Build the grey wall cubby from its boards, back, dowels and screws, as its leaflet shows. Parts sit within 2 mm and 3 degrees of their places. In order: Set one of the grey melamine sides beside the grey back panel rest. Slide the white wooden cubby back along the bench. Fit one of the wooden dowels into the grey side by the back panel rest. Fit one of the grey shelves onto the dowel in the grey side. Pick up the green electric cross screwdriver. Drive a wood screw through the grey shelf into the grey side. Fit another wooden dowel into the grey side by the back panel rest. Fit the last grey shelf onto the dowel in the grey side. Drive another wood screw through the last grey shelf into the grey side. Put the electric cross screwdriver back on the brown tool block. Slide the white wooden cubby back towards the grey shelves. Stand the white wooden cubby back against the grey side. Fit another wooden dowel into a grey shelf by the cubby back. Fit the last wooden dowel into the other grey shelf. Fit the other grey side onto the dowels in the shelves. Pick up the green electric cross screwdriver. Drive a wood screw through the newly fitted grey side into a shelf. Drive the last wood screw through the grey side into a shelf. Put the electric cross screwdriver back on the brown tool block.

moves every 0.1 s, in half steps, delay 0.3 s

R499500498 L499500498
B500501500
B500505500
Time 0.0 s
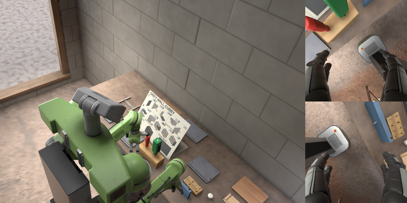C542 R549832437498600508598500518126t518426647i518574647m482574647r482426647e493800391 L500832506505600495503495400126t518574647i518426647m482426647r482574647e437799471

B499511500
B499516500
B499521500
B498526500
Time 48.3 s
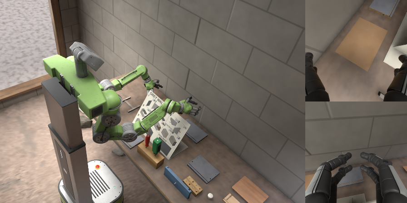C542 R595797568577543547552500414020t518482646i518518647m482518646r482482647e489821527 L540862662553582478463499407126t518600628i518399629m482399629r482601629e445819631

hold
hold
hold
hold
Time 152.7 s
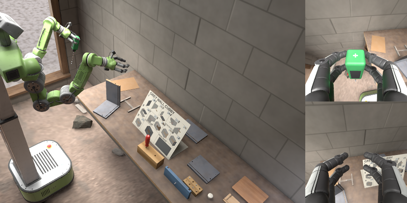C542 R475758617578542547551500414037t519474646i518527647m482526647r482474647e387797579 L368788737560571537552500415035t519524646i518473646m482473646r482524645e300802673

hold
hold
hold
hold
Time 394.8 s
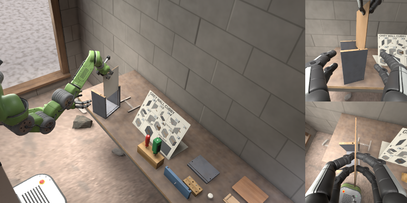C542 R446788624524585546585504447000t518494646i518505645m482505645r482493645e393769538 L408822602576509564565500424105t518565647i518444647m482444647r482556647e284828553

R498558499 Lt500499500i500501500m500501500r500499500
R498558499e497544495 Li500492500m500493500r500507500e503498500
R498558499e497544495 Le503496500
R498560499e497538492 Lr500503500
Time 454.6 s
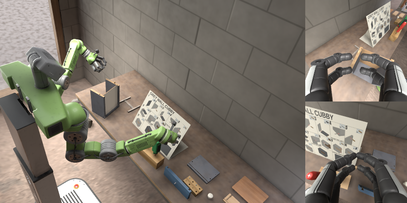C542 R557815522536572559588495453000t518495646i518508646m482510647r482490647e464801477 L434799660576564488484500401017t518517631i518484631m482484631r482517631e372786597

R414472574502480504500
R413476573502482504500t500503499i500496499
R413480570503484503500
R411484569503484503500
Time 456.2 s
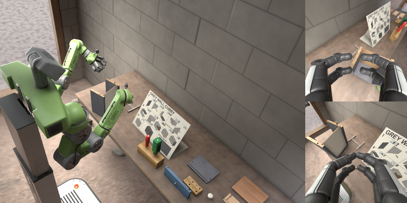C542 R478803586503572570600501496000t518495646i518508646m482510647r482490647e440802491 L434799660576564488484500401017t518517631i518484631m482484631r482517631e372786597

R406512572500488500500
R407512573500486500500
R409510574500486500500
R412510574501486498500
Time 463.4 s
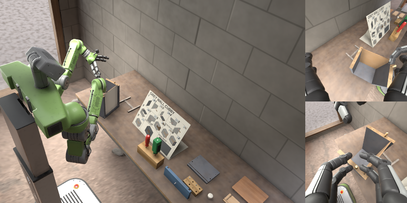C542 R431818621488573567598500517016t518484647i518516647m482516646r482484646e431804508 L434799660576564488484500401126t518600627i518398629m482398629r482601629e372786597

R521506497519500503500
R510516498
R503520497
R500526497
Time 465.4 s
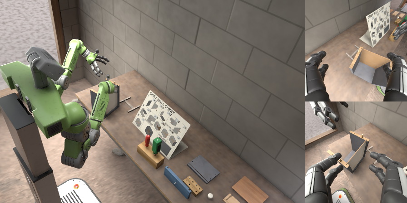C542 R451807609497567574600501503075t518454647i518545647m482545647r482455647e434804498 L434799660576564488484500401126t518580642i518423643m482422643r482577643e372786597

R613510410493530499500t500484497i500518496m500518496r500482496 Li500494497
R613510410496530499500t500489496i500512496
R613512413497532500500
R609510417498532499500
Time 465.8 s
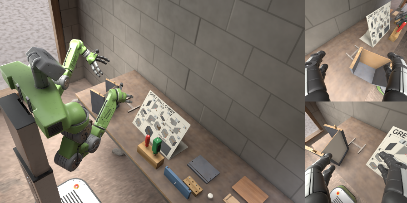C542 R477809591513570570598502481122t518431647i518569647m482569647r482432647e436805489 L434799660576564488484500401126t518583640i518417641m482417641r482583641e372786597

R605510419497530497500
R599510422497528497500
R594510425500526497500
R587508433501524496500
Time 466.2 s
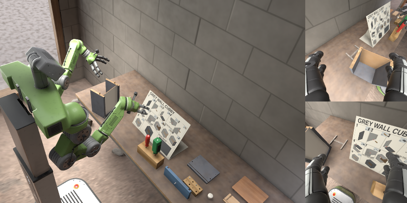C542 R501811573527571565591502459126t518420643i518580643m482580644r482420643e438805484 L434799660576564488484500401126t518585639i518415640m482415640r482585640e372786597

R577506439500522497500
R547504461501514498500
R516502485501506498500
Re524544515
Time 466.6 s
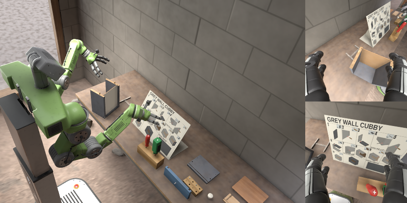C542 R522813557540571558582500443126t518419643i518581643m482581643r482420643e441805482 L434799660576564488484500401126t518585639i518415640m482415640r482585640e372786597

hold
Re525542517
Re525542517
hold
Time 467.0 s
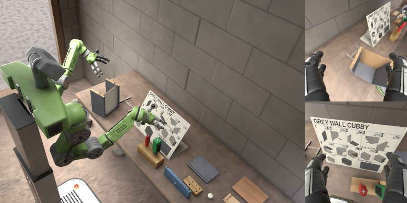C542 R528814553544571556579500438126t518419643i518581643m482581643r482420643e442805482 L434799660576564488484500401126t518585639i518415640m482415640r482585640e372786597

hold
B501498500
B502494500
B504487500
R504500495 B506480500
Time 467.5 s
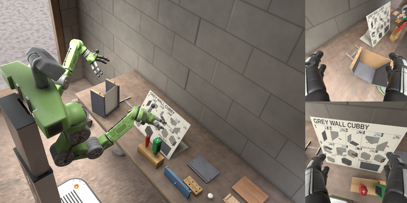C542 R528814553544571556579500438126t518419643i518581643m482581643r482420643e442806482 L434799660576564488484500401126t518585639i518415640m482415640r482585640e372786597

B508473500
B510467500
B512462500
B514456500
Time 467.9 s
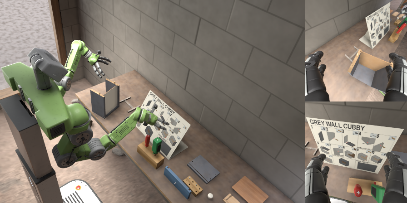C542 R534814550544571555579500438126t518419643i518581643m482581643r482420643e447805479 L439799657576564488484500401126t518585639i518415640m482415640r482585640e377786594

B516451500
B517446501
B518442501
B519438500
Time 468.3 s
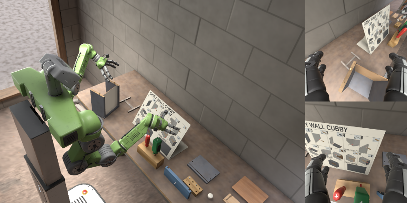C542 R550814540544571556579500438126t518419643i518581643m482581643r482420643e462805470 L456799647576564488484500401126t518585639i518415640m482415640r482585640e391786585

B520436500
B521434500
B522433500
B522431500
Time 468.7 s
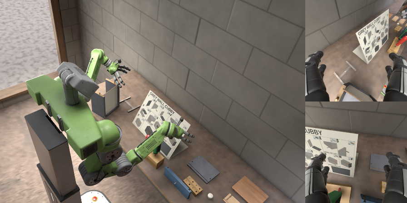C542 R573814526544571556579500438126t518419643i518581643m482581643r482420643e484805457 L479799633576564488484500401126t518585639i518415640m482415640r482585640e414786572

B521432501
B521432501
B521433500
B520436500
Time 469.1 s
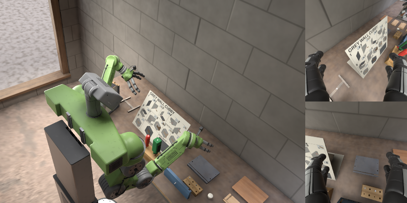C542 R600814510544571556579500438126t518419643i518581643m482581643r482420643e511805441 L506799617576564488485500401126t518585639i518415640m482415640r482585640e440786556

B519439500
B518442500
B517446500
B516450500
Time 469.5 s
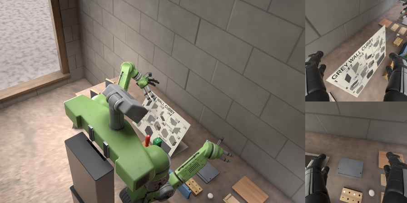C542 R626814494543571556579500438126t518419643i518581643m482581643r482420643e537805425 L531799601576564489485500401126t518585639i518415640m482415640r482585640e466786540

B515455500
B512461500
B510467500
B508473500
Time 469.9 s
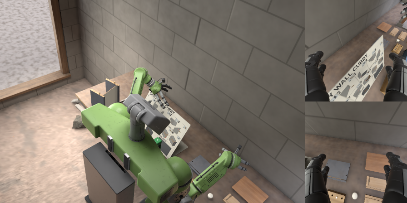C542 R647814482544571556579500438126t518419643i518581643m482581643r482420643e559805412 L552799589576564489485500401126t518585639i518415640m482415640r482585640e488786527

B507479501
B505486501
B502493500
hold
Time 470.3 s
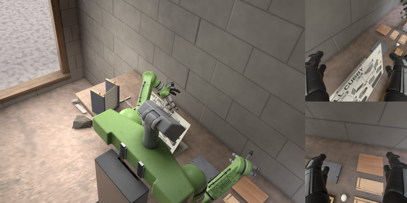C542 R659814474543571556579500438126t518419643i518581643m482581643r482420643e572805404 L565799581576565489485500401126t518585639i518415640m482415640r482585640e501786519

hold
hold
hold
hold
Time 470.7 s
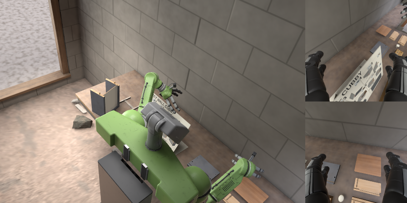C542 R661814473543571556579500439126t518419643i518581643m482581643r482420643e576805402 L567799580576564489485500401126t518585639i518415640m482415640r482585640e505786517

L508498491
L530494465500502506500
L555490437499506510500
L569494422501508511500
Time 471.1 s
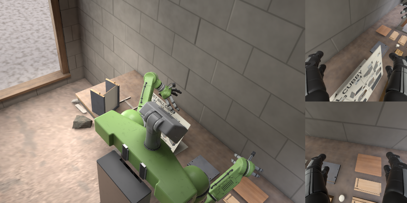C542 R661814473544571556579500438126t518419643i518581643m482581643r482420643e576805402 L567799580576564488485500401126t518585639i518415640m482415640r482585640e505786517

Re502498501 L573498420504510514500e539514473
L571506422505512515500
L570514426505514515500
L566524428508516515500
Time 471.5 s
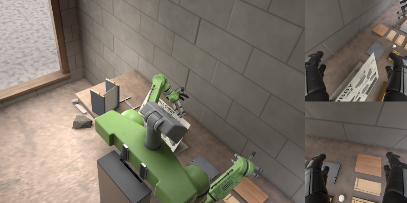C542 R661814473544571556579500438126t518419643i518581643m482581643r482420643e576805402 L579798567570570486481500402126t518585639i518415640m482415640r482585640e509786511

L563532428511520515500
L560544428512522516500
L558556428514522518500
L555568428515522519500
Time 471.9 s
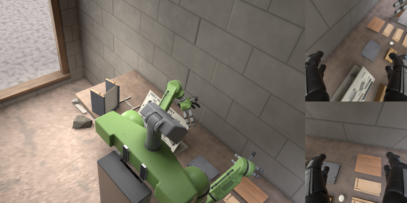C542 R661814473544571556579500438126t518419643i518581643m482581643r482420643e575805402 L594803551560579483470502405126t518585639i518415640m482415640r482585640e518789505

L552576429520524520500
L549588426518524521500
L546596423519524524500
L544604419519524524500
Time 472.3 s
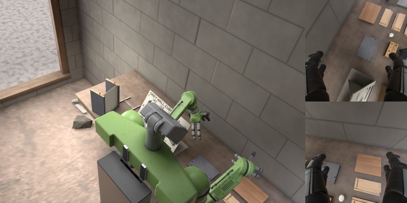C542 R661814473544571556579500438126t518419643i518581643m482581643r482420643e575805402 L606817536545588483453507412126t518585639i518415640m482415640r482585640e526793499

L543610415519522527500
L540614415517520526500
L537612418514520526500
L533604423513518525500
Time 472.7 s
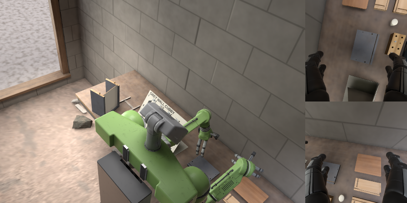C542 R661814473544571556579500438126t518419643i518581643m482581643r482420643e575805402 L617839519524596490436508423126t518585639i518415640m482415640r482585640e535799491

L528590432511514521500
L514554459506508511500
L502516486
hold
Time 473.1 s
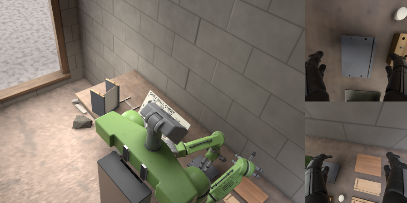C542 R661814473544571556579500438126t518419643i518581643m482581643r482420643e575805402 L624863502503600498425501434126t518585639i518415640m482415640r482585640e547803483

hold
hold
L499498502500500500500
hold
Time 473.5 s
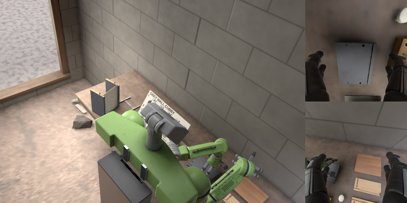C542 R661814473544571556579500438126t518419643i518581643m482581643r482420643e575805402 L626868499500600500424500436126t518585639i518415640m482415640r482585640e551804480

hold
hold
hold
hold
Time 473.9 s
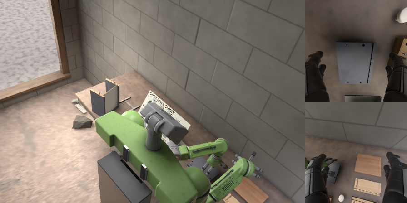C542 R661814473543571556579500438126t518419643i518581643m482581643r482420643e575805402 L626868499500600500424500436126t518585639i518415640m482415640r482585640e551804480

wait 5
Re498488499 L497526500e502498501
L497552500498502499500
L497558500
L497548500
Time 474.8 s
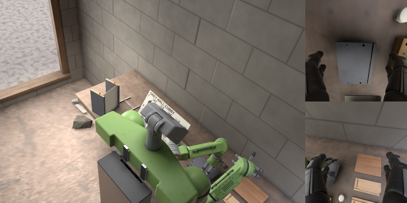C542 R661814473543571556579500438126t518419643i518581643m482581643r482420643e575805402 L626868499500600500424500436126t518585639i518415640m482415640r482585640e551804480

L497528500501500498500
hold
hold
hold
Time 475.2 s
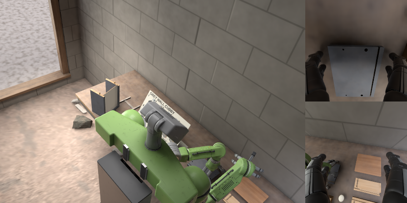C542 R661814473544571556579500438126t518419643i518581643m482581643r482420643e575804402 L626880499500600499423499436126t518585639i518415640m482415640r482585640e551806481

hold
hold
L496500502
hold
hold
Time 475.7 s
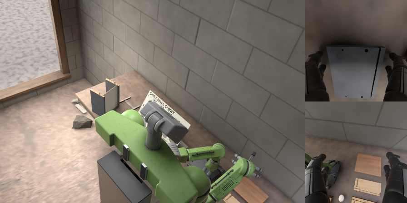C542 R661814473544571556579500438126t518419643i518581643m482581643r482420643e575804401 L626880499500600500423500436126t518585639i518415640m482415640r482585640e551807480

hold
L497498500t500495504i500505504m500504503r500495504
hold
Li500506504m500504503r500494504
Lt500496502i500508504m500505503r500491504
Lt500497502i500509503m500505503r500491503
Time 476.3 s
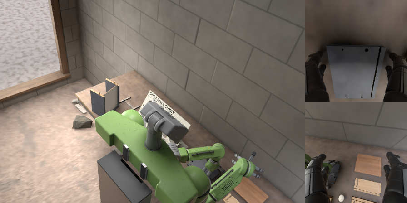C542 R661814473544571556579500438126t518419643i518581643m482581643r482420643e575804402 L625880499500600500423500436126t518584640i518415640m482415640r482585640e551807480

Lm500505503
Lt500497502m500505503
Lt500496502i500506501m500505502r500494501
Lt500496501i500502500m500506501r500494500
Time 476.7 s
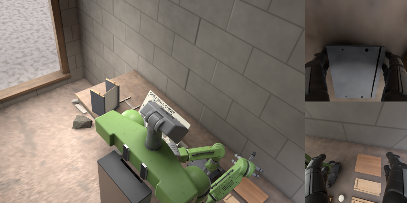C542 R661814473543571556579500438126t518419643i518581643m482581643r482420643e575804402 L625880499500600500423500436126t518578644i518424645m482421644r482576645e551807480

Lt500495501i500501501m500506501r500499501
Lt500495501m500506501
Lt500494501m500501501
Lt500493502i500512503m500511503r500487503
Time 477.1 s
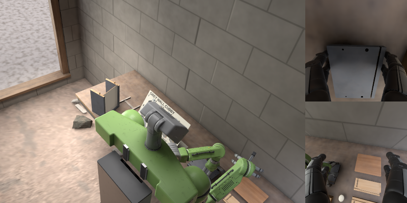C542 R661814473543571556579500438126t518419643i518581643m482581643r482420643e575804402 L625880499500600500423500436126t518575646i518427646m482427646r482571646e551807480

Lt500476505i500539505m500539505r500460505
Lt500459504i500564499m500564499r500436498
Lt500452502i500571495m500571494r500429494
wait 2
Lm500571494
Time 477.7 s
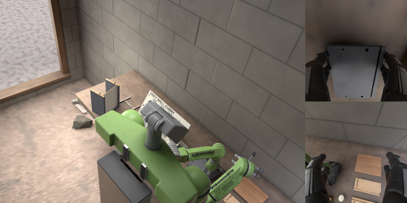C542 R661814473544571556579500438126t518419643i518581643m482581643r482420643e575804402 L625880499500600500423500436123t518570647i518430647m482430647r482569647e551807481

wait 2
R498498493 L497472500
R499498489500502500500e501506498 L497442500
R498498490e506510502 L496416502497504495500
Re504506501 L490402499489510491500e478486507
L480390501479520479500
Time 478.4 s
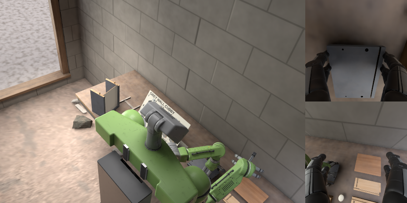C542 R662814472544571556579500438126t518419643i518581643m482581643r482420643e575804401 L625877499500600500423500436123t519570647i518430647m482430647r482569647e551806480

L472382505470528468500
L468372506465534458500
L466364505463538451500
L463360505465538446500
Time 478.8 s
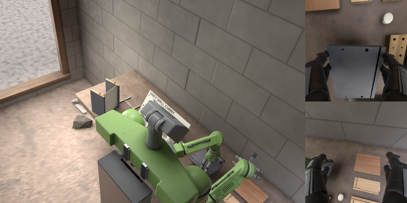C542 R662814471544571556578500438126t518419643i518581643m482581643r482420643e575805401 L623856499512598488417503445123t519570647i518430647m482430647r482569647e544804482

L465360504466536441500
R498498499 L465360501469532438500
L465362501470530437500
L466366502474526435500
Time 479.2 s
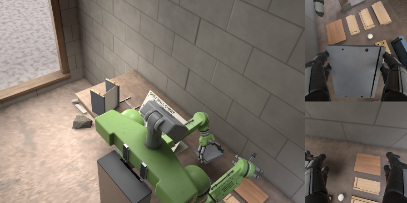C542 R661814471544571556578500438126t518419643i518581643m482581643r482420643e575805401 L616827499540581457410526465123t519570647i518430647m482430647r482569647e530801487

L467372501477520435500
L469378499479516436500
L469382499479512439500
L472392499482508442500
